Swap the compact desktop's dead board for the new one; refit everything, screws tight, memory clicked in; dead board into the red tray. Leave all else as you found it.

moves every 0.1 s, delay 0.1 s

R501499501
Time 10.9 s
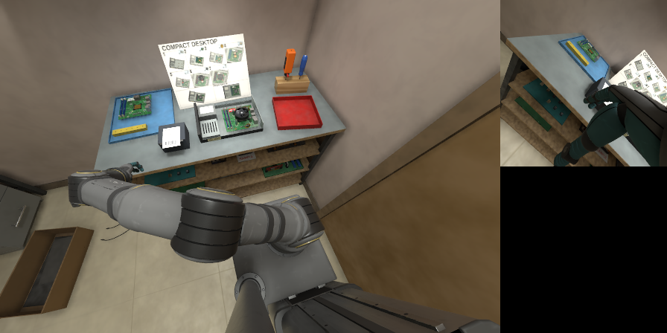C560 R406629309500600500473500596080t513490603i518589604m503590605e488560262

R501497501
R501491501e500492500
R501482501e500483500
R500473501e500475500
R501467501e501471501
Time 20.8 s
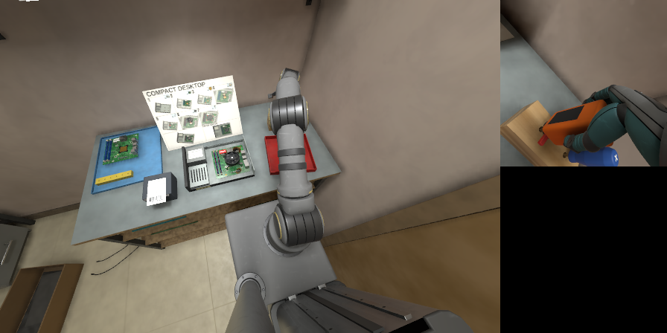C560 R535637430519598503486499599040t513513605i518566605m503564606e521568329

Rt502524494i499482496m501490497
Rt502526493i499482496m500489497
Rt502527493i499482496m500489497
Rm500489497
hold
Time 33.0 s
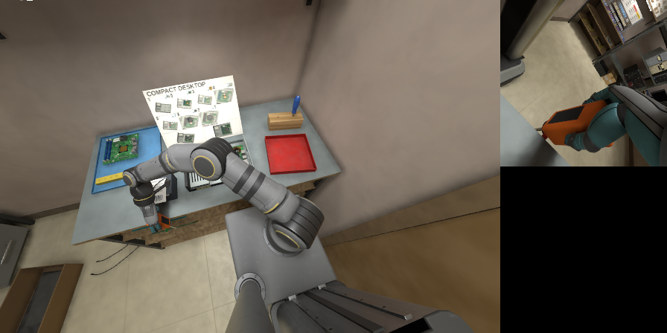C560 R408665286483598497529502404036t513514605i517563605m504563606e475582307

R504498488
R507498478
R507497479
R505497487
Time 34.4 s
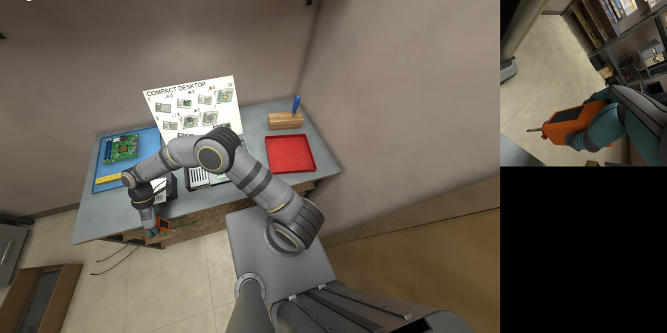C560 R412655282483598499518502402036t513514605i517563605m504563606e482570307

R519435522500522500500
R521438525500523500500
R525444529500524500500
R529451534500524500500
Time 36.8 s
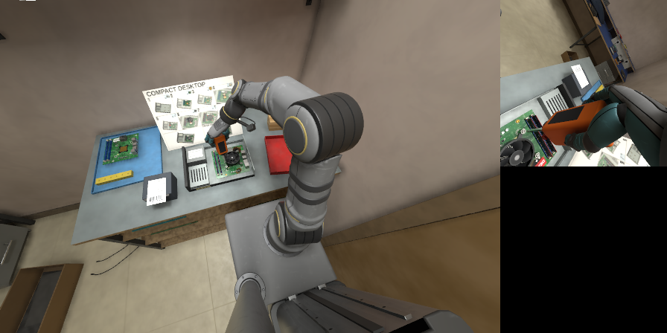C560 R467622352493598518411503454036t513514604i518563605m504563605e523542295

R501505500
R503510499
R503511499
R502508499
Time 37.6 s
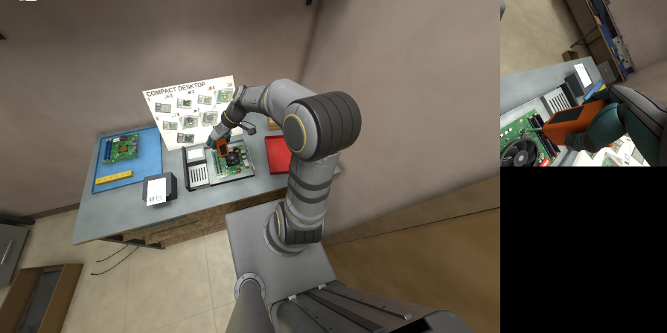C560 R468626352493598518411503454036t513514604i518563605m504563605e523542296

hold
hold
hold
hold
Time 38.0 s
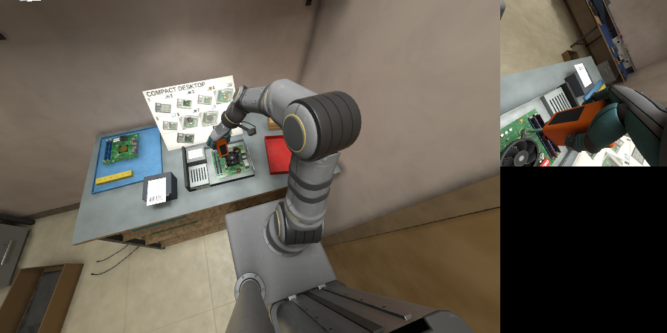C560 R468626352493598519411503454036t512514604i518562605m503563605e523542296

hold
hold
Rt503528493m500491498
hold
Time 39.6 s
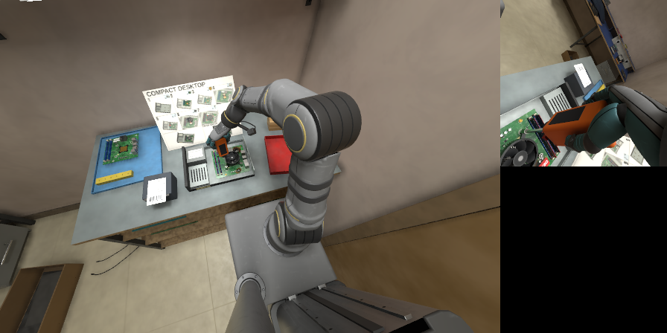C560 R468626352493598519411502454036t512514604i518562605m503563605e523542296

hold
hold
R501506501
hold
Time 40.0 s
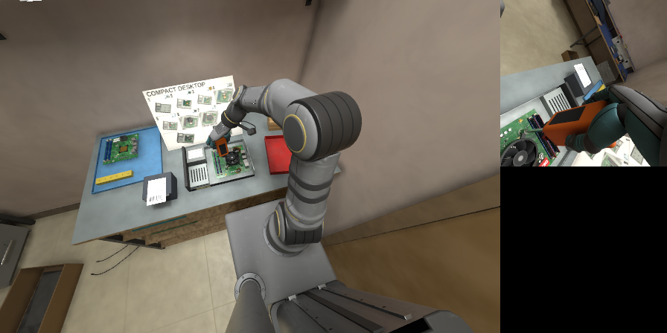C560 R468626352493598519411502454036t512514604i518562605m503563605e523542296

R501505501t505528493
hold
hold
R500506501
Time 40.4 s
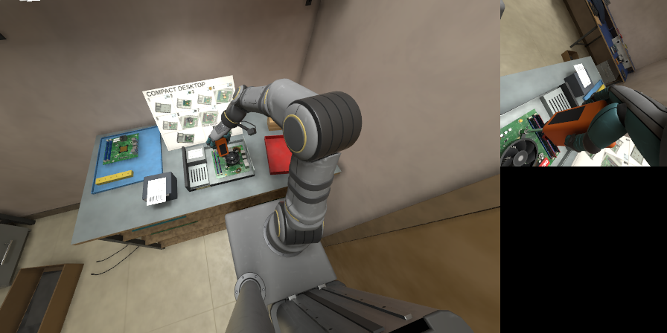C560 R468626352493598519411502454036t512513604i518562605m503562605e523542296

hold
hold
R501505501
hold
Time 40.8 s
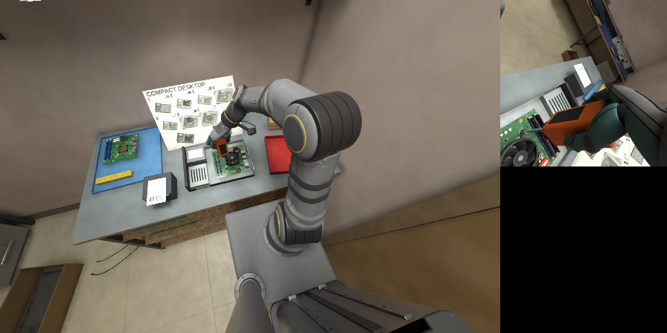C560 R468626352493598519411503454036t513513604i518562605m503562605e523542296

hold
R501506501
hold
hold
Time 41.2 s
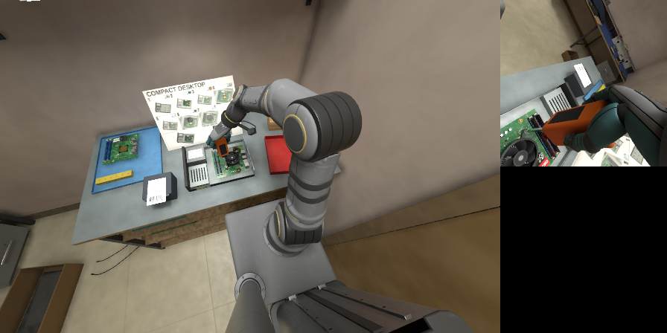C560 R468626352493598519411503454036t514513604i518562605m503562605e523542296

hold
Rt502528492
hold
R500505501
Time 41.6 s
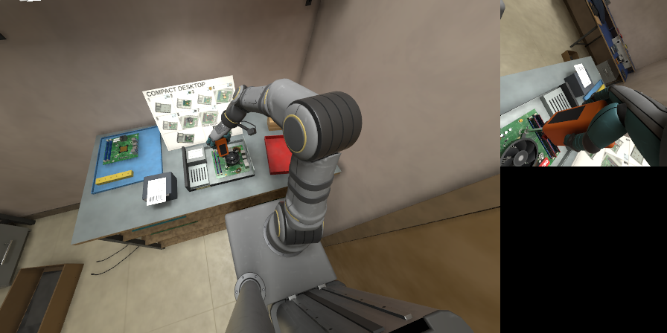C560 R468626352493598519411503454036t513513604i518562605m503562605e523542296

hold
hold
hold
hold
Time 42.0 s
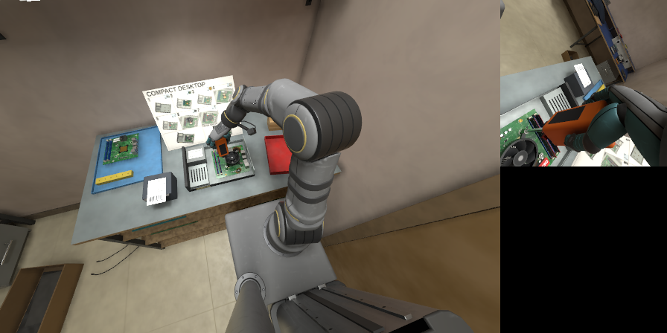C560 R468626352493598519411503454036t513513604i518562605m503562605e523542296

R501506501
hold
hold
hold
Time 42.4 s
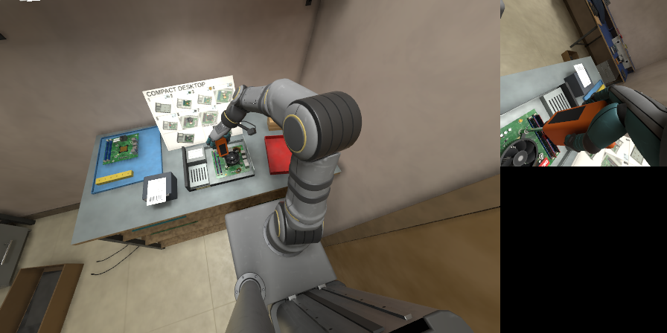C560 R468626352493598519411502454036t513513604i518562605m503562605e523542296

hold
hold
hold
R500505501
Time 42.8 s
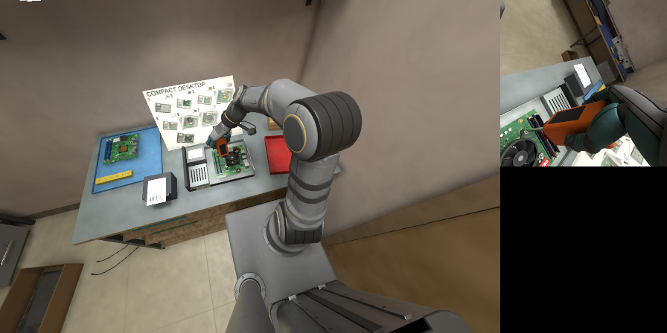C560 R468626352493598519411502454036t513513604i518562605m503562605e523542296

hold
hold
R501503501
R501499501
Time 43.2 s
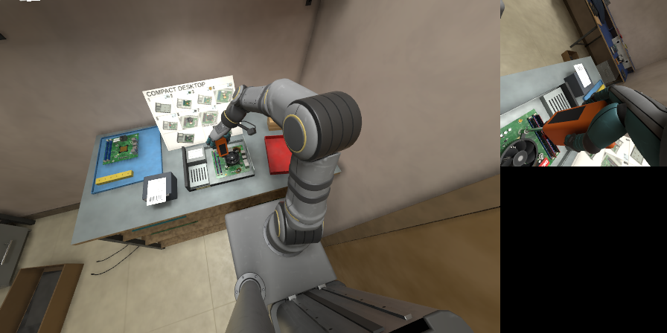C560 R468626352493598519411502454036t513513604i518562605m503562605e523542296

R501492501
R500486500
R500487491499501500500
R500494479498501501500
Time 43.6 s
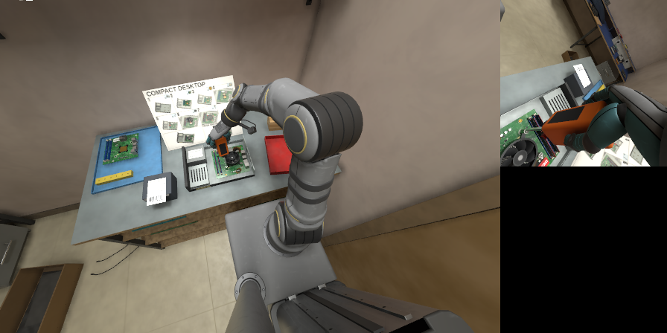C560 R468624352493598518411503454036t513513604i518562605m503562605e523542295

R500508478t501528493
R500520485
R500525495
R500522499
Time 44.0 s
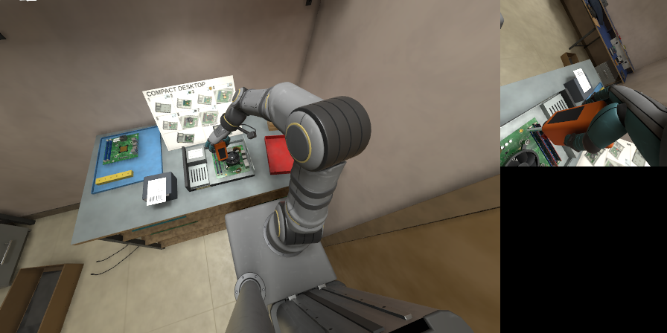C560 R468625346493598517411501455036t513513604i518562605m503562605e524541291

R501514500
hold
hold
hold
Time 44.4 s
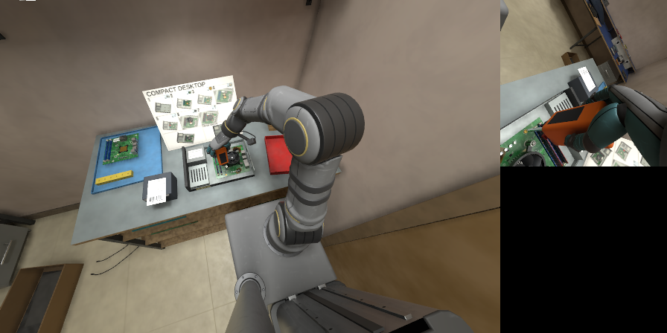C560 R468631345493598517411501455036t513513604i518562605m503562605e523541294

hold
hold
R500499501
R500500501
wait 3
R500501501
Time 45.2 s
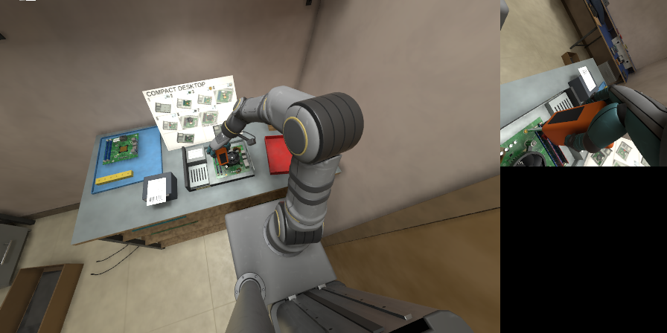C560 R468632345493598517411501455036t513513604i518562605m503562605e523542295

R499504502
R499505502
R500505501
R501505501
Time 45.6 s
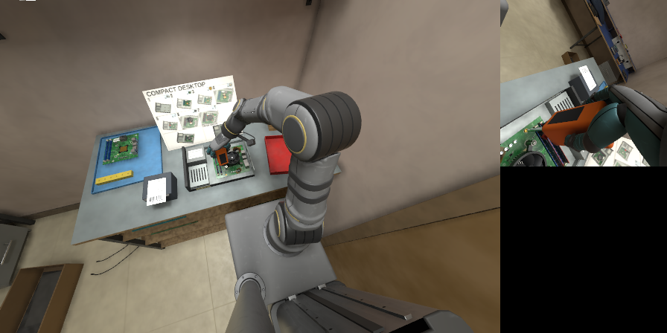C560 R467633346493598517411501455036t513513604i518562605m503562605e523542296

R501504500
hold
hold
hold
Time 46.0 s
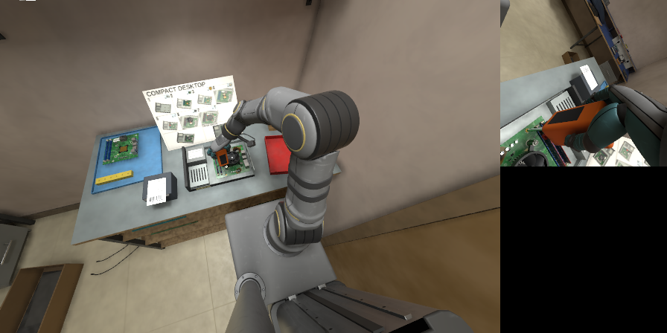C560 R467635346493598517411501455036t513513604i518562605m503562605e523542297

R500500500
R500501501
hold
R501500501
R501500500
hold
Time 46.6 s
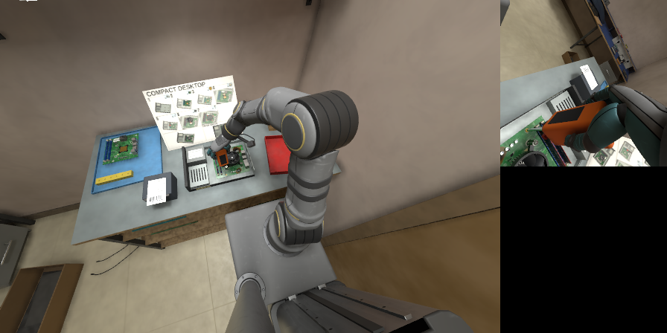C560 R467635346493598517411501455036t512513604i518562605m503562605e523542297

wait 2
R501501500
R501503500
R501504501
R500504501
R500504501
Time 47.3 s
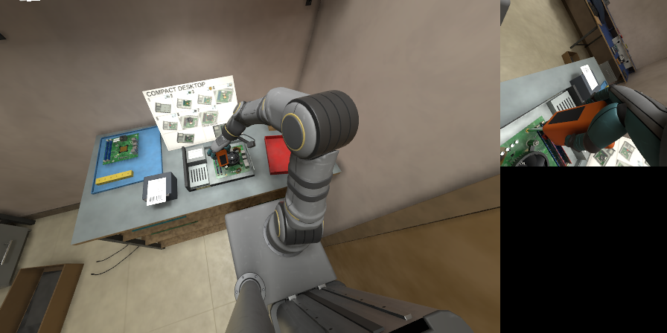C560 R467635346493598517411501455036t512513604i518562605m503562605e523542297

hold
R501505500
hold
Rt504528492
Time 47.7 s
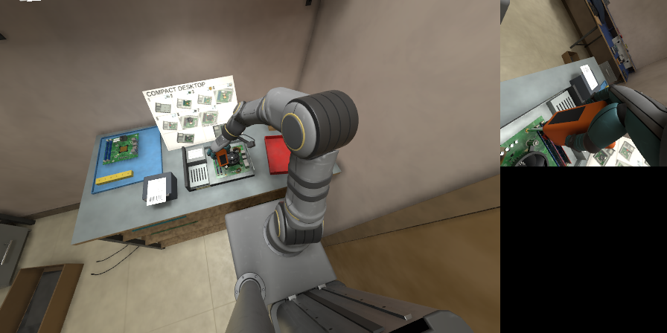C560 R467635346493598517411501455036t512514604i518562605m503562605e523542298

hold
R500505501
hold
hold
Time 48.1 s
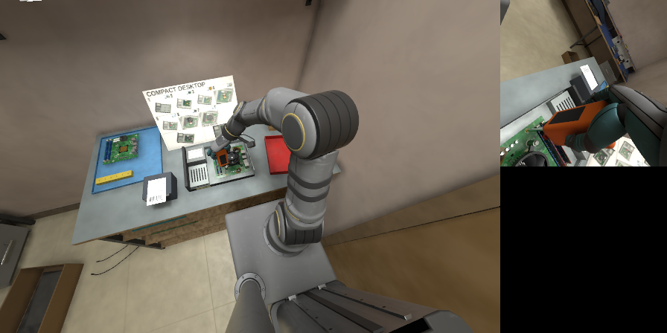C560 R467635346492598517411501455036t512514604i518562605m503562605e523542297

hold
hold
R501505501
hold
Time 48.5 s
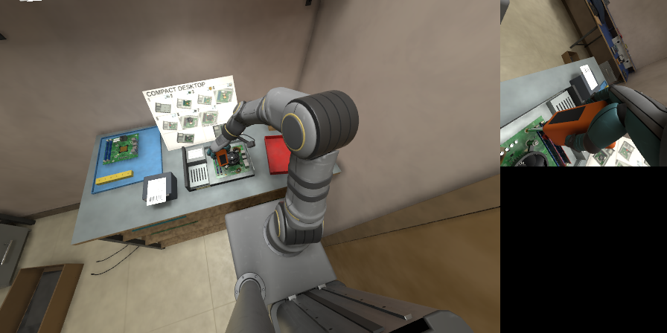C560 R467635346492598517411501455036t512513604i518562605m503562605e523542297

hold
hold
hold
R500505501
